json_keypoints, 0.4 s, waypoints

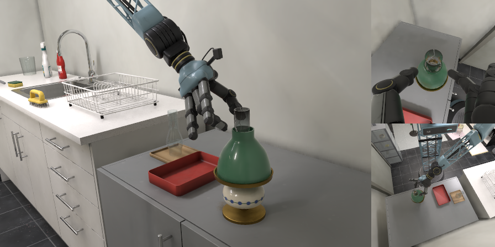R 656 -252 266, 26 -64 -72, -92 -39 1, 72, tips 0 -49 176, 30 125 157, 0 47 178, -30 125 157. Camera 98 -941 529, 50 81 -29, 84 -54 -6
{"arm": {"points": [624.8, -175.3, 351.8, 698.9, -234.6, 265.1, 613.9, -270.3, 266.0], "thumb": [0.0, -48.9, 176.1], "index": [30.3, 124.7, 157.1], "middle": [0.0, 46.6, 178.3], "ring": [-30.3, 124.7, 157.1]}}

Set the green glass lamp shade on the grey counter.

{"arm": {"points": [634.1, -200.0, 324.5, 703.9, -261.5, 238.4, 628.8, -293.2, 238.7], "thumb": [0.0, -42.6, 176.0], "index": [30.3, 124.9, 157.0], "middle": [0.0, 39.9, 178.2], "ring": [-30.3, 124.9, 157.0]}}
